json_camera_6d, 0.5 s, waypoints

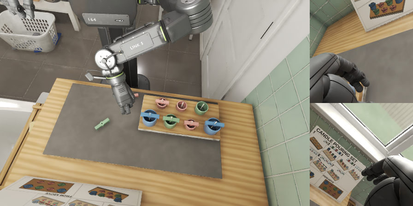R -205 -191 326, -11 57 82, -20 79 -58, 81, tips 13 -10 103, 18 89 104, 3 90 105, -11 90 102, -24 88 86. L -122 18 679, -6 47 88, -49 -78 39, 23, tips 13 -21 105, 20 -57 106, 6 -57 105, -8 -33 55, -18 -33 49. Base. Camera 713, 6 -48 -87
{"right": {"position": [-0.205, -0.191, 0.326], "rotation": [0.974, 0.227, -0.023, -0.198, 0.791, -0.578], "gripper": 0.081, "thumb": [0.013, -0.010, 0.103], "index": [0.018, 0.089, 0.104], "middle": [0.003, 0.090, 0.105], "ring": [-0.011, 0.090, 0.102], "little": [-0.024, 0.088, 0.086]}, "left": {"position": [-0.122, 0.018, 0.679], "rotation": [-0.867, 0.412, -0.281, -0.495, -0.779, 0.386], "gripper": 0.023, "thumb": [0.013, -0.021, 0.105], "index": [0.020, -0.057, 0.106], "middle": [0.006, -0.057, 0.105], "ring": [-0.008, -0.033, 0.055], "little": [-0.018, -0.033, 0.049]}, "base": [0.000, 0.000, 0.000]}

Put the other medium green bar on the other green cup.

{"right": {"position": [-0.206, -0.191, 0.326], "rotation": [0.974, 0.227, -0.023, -0.198, 0.791, -0.578], "gripper": 0.081, "thumb": [0.013, -0.010, 0.103], "index": [0.018, 0.089, 0.104], "middle": [0.003, 0.089, 0.105], "ring": [-0.011, 0.090, 0.102], "little": [-0.024, 0.088, 0.086]}, "left": {"position": [-0.201, 0.061, 0.710], "rotation": [-0.745, 0.562, -0.360, -0.665, -0.673, 0.325], "gripper": 0.023, "thumb": [0.012, -0.021, 0.105], "index": [0.020, -0.057, 0.106], "middle": [0.006, -0.057, 0.105], "ring": [-0.008, -0.033, 0.055], "little": [-0.018, -0.033, 0.049]}, "base": [0.000, 0.000, 0.000]}
